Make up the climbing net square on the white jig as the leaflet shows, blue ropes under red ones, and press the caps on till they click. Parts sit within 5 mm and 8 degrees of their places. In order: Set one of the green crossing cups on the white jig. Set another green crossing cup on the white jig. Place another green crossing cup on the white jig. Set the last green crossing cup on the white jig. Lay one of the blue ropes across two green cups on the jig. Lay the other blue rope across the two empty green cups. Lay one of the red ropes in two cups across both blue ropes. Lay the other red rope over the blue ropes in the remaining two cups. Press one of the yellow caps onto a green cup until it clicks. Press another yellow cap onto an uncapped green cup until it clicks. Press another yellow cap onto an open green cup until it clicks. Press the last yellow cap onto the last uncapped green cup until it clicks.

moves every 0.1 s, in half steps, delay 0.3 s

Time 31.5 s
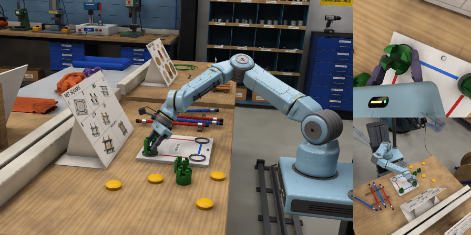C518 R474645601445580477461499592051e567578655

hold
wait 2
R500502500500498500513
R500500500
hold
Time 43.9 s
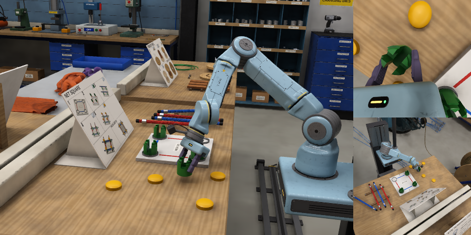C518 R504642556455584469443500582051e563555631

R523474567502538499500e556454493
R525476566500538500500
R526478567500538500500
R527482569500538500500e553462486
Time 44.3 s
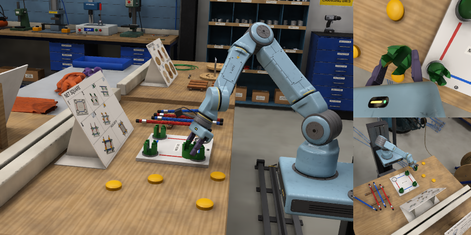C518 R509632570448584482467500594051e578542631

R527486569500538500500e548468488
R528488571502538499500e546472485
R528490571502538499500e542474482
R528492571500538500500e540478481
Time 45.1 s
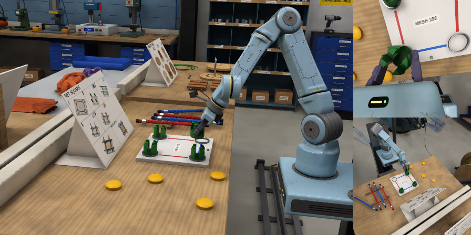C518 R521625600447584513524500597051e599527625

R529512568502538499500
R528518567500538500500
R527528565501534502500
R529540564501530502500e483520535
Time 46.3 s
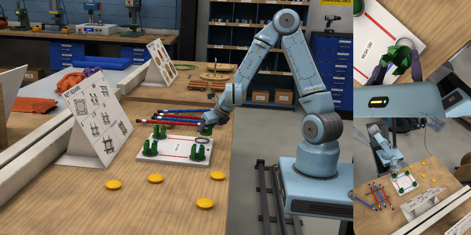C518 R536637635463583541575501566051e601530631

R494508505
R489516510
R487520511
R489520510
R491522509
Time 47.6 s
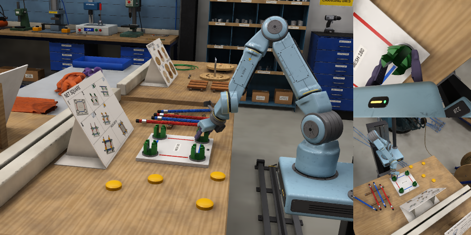C518 R533646638463583541575500566051e593537639

R500500500500500500513
hold
hold
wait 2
R500500500
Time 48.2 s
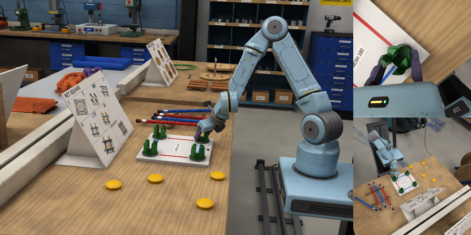C518 R533646638463583541575500566058e593537639

R501500502
R504500503
R505490502e511494499
R506474499e523482487
R508452498e539464466
R512432497e555448444
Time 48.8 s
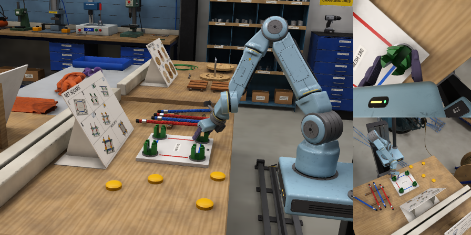C518 R533646638463583541575500566064e594537639

R512434516500498500500e560454453
R507456552501492502500e555476489
R501478581501482502500e550498525
R500488593499472503500
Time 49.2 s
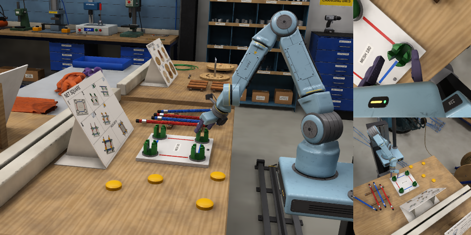C518 R535636638463583541575500566064e602530632

R500492591500466504500
R500496591502464504500
R501498580502468504500
R501498566502474504500
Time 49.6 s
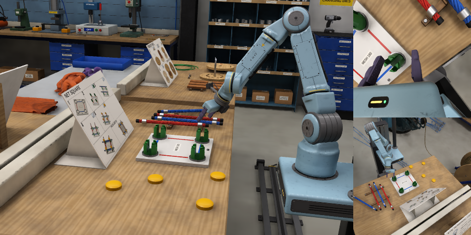C518 R536630653457583536566501575064e613528635

R499498554502478504500e526522541
R497500548501480502500e546542567
R500502555501478502500e566564590
R501500562502474504500e576586603
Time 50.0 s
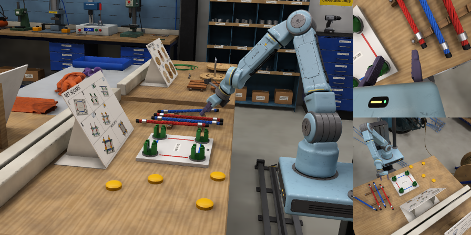C518 R536629669448581527548502588064e620531643

R500498569502472504500e578604602
R500500573502472504500e567618594
R499502576502470504500
R500502582502466504500
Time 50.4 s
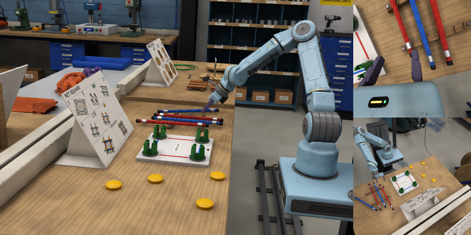C518 R536629682442580517531502595064e633544661

R500504587502464504500
R500504593502464504500
R502506597503464505500
R501506590503466505500
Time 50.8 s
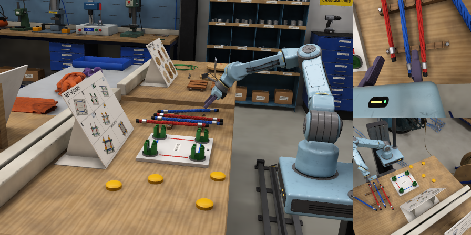C518 R536629699438579504508502600064e645571679

R500508587502472504500
R499508576503480501500e438556514
R499506554503488501500e454540506
R500504533e472520502
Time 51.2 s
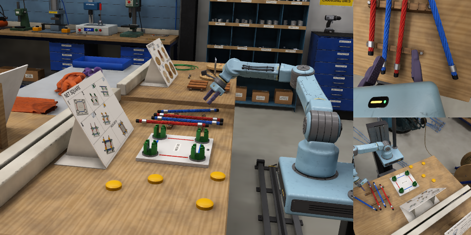C518 R537630720437576487481501598064e641594688

R500498513e486506502
hold
R498500501
hold
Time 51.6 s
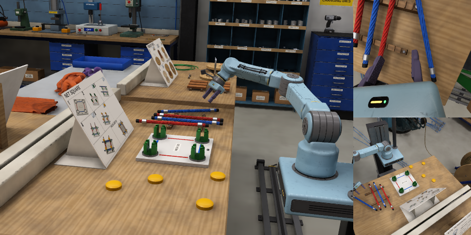C518 R537632732437575481471500596064e631603690

hold
R498500501500500500468
R487506506e478514504
R472516511500498500500e455528504
R454528520500496500500e426528498
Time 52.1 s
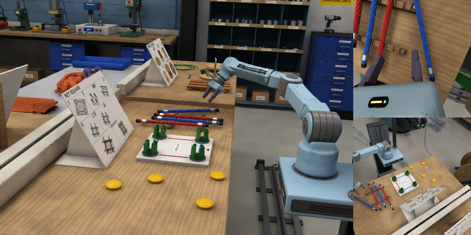C518 R537632732437576481471500596064e631603690

R441534529500496500500e396526488
R441536524500496500500e392526483
R449536514502496499500e405522479
R458536509e406516472
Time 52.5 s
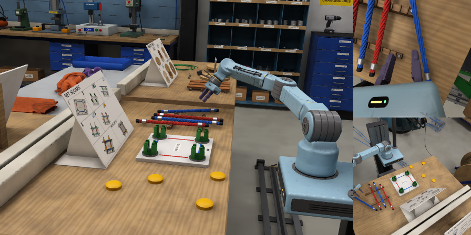C518 R532635735438576480469500595032e622607690

R460542499500498500500e430522478
R466546490e469530491
R477544489
R484532490
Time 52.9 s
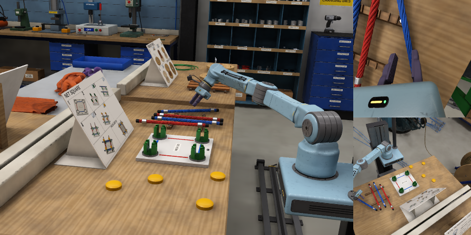C518 R522642739439576478466500594032e599612685

R495510494
hold
hold
hold
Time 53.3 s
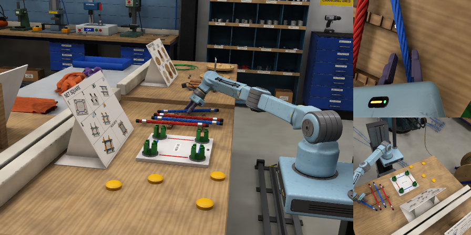C518 R515652736439576477466500594032e595618683

hold
R498500501500500500476
hold
hold
hold
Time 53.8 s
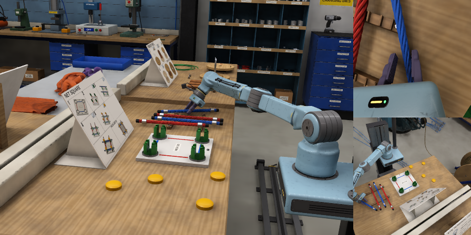C518 R515652736439576478466500594032e596618683

hold
hold
hold
R502488499
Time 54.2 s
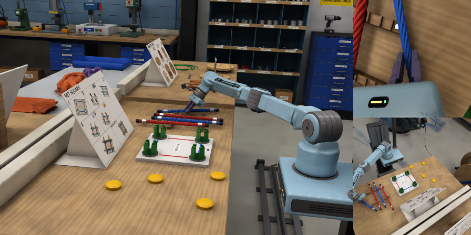C518 R515652736439576478466500594015e595618683

R502472499
R501464488502502499500
R500466473500504500500
R504470467500504500500
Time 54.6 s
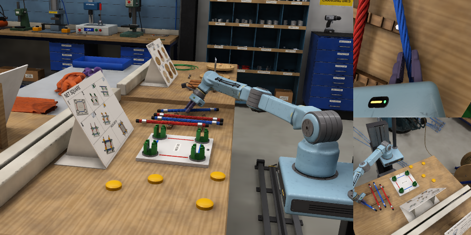C518 R515651736439576478466500594015e596618683

R504472462500506500500
R503478456500514500500
R505480451498522501500
R505482446498524501500
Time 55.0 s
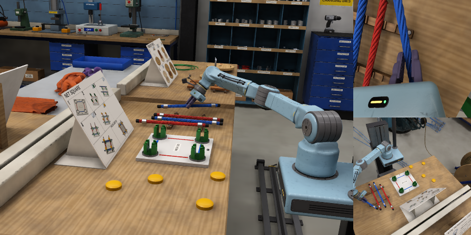C518 R515644731438576480469499595015e605615687

R505484442500528500500e559474507
R505486437500534500500e553460503
R505486433500536500500e544444499
R505486433498536501500e530434494
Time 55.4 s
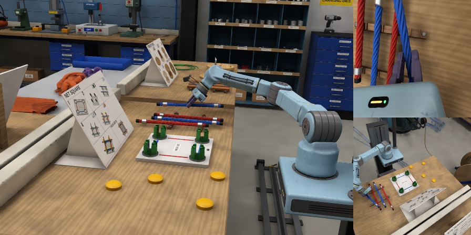C518 R516640720436576491485500599015e620612690

R505490433498536501500e522428490
R509492436498536501500e508424485
R509492436500536500500e498424481
R506490435499536498500e485428478
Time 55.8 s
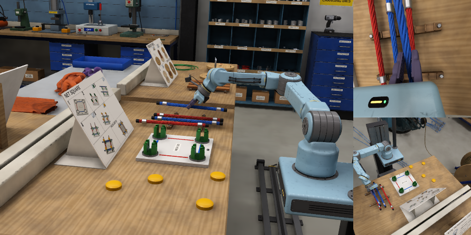C518 R516637706436576509514500599015e629601689

R505492433497538499500e474430475
R509492436498538501500e466432472
R508492434500538500500e460434468
R508494434500538500500e452438465
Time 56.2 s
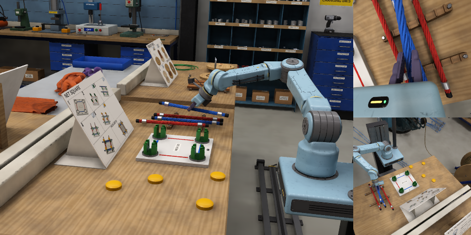C518 R518635691440576526540500592015e629585685

R508496434500538500500e445440460
R510494433499538498500e440438453
R508496434499536498500e437440448
R508496434500536500500e434442441
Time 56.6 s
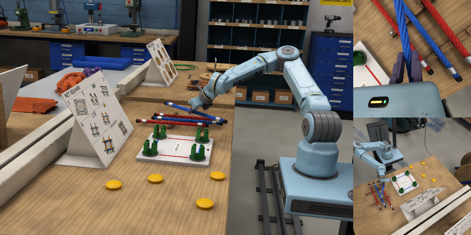C518 R520633677450575542564500577015e621570679

R510496433500538500500e433446435
R509496431498538501500e434452432
R509498431497538499500e435458429
R509498431499538498500e436462427
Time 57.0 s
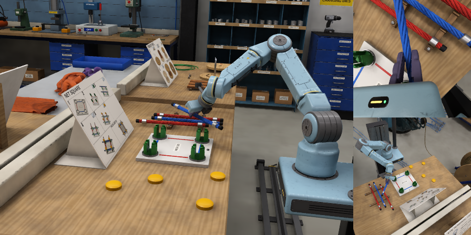C518 R522633663464575555583500556015e607557667

R509498431500538500500e438468426
R511498430500538500500e442474426
R511500430499536498500e446476420
R508500429499536498500e451472408
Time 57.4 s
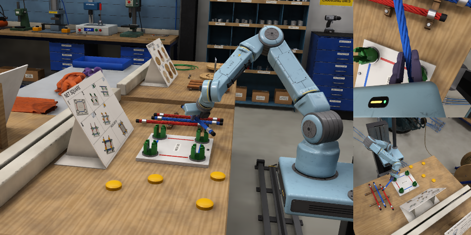C518 R524632648480576562595500530015e593548652

R507500437500532500500e459474411
R508500443500530500500e466476412
R508500443500526500500e474476404
R506502435500522500500e478476391
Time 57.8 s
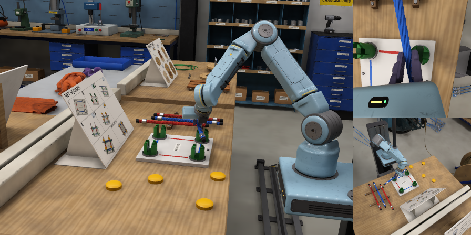C518 R526632632498576565600500503015e581542634

R507502432500518500500e483482395
R504500445500512500500e491488422
R501500466e495494458
R502502486e499498480
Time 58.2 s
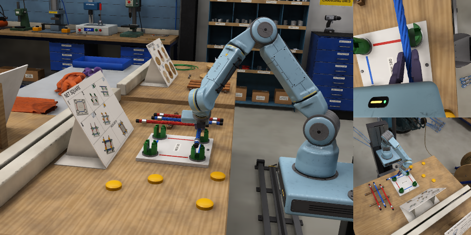C518 R527633621509576565599500486015e575537613

R502500495
hold
hold
hold
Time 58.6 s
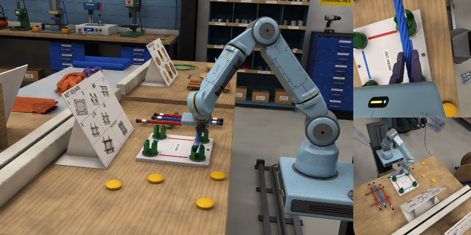C518 R528633613512576564598500481015e573535602

R500506504496500502500
R500514509494500501500e499500503
R498518510494500501500e497500499
R498518505494498501500e495502498
R499522503e490506498
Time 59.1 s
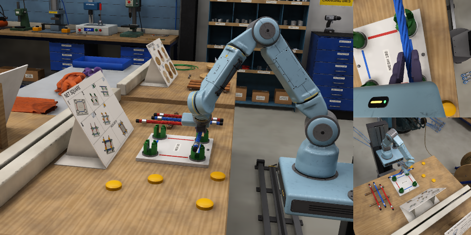C518 R528633613512576564598500481015e574535602

R501528502e485510492
R500536500e481514483
R500540500e476516478
R500534500e480514481
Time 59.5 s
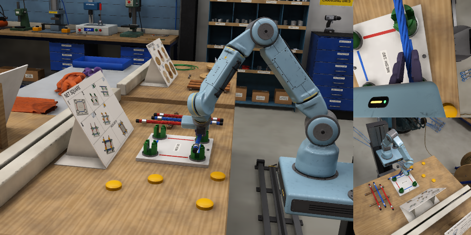C518 R528638614511579560598500482015e572536602

R500524500e486510485
R500512500
hold
hold
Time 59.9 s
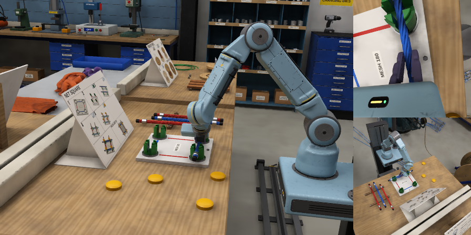C518 R528646614511579560598500482015e568539598

hold
hold
hold
hold
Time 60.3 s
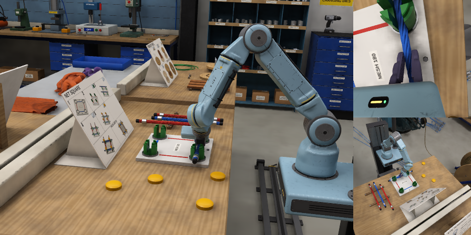C518 R528647614511579560598500482015e567540597

R500500500
hold
hold
hold
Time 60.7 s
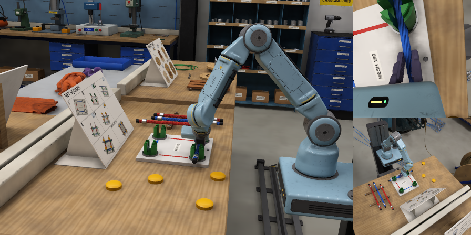C518 R528647614511579560598500482015e567540597

hold
hold
hold
R500482500
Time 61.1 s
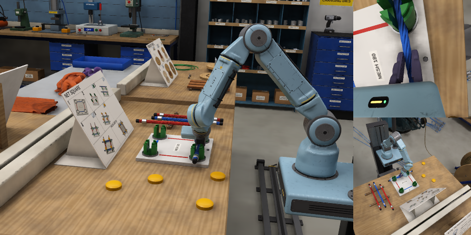C518 R528647614511579560598500482015e567540597

R500462500
R501444497
R500438496
R500452491
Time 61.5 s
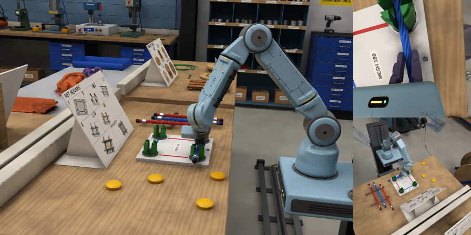C518 R528646614511579561598500482015e568539597

R501474488
R498490492
hold
R500500500
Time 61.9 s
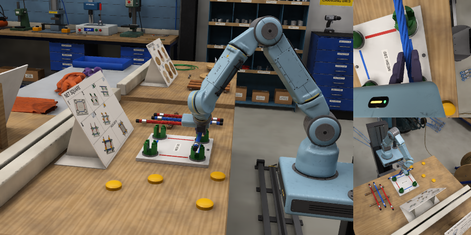C518 R528634613511579560598500482015e575533595

hold
hold
R499506503
R498512505
R501516506
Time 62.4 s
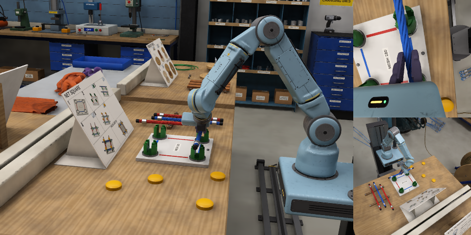C518 R528633612511579560598500482015e576533595

R500518504
R499522503e484512508
R500528500e481516507
R502536499e478520504
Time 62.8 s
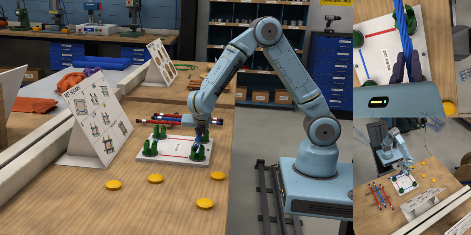C518 R528635613511579560598500482015e574534595

R499538498
R500536500
R500524500
R500512500
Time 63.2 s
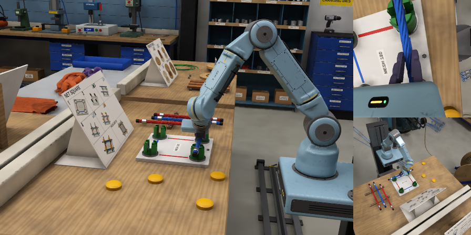C518 R528642614511579560598500482015e570537596

hold
hold
hold
hold
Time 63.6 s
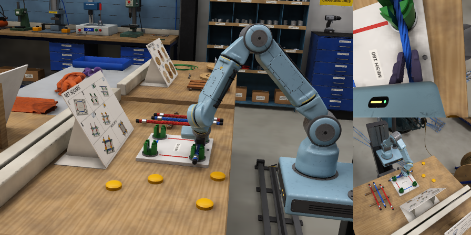C518 R528647613511578561598500482015e567540596

R500486500
R500466500
R500444500
R499436498
R500450496
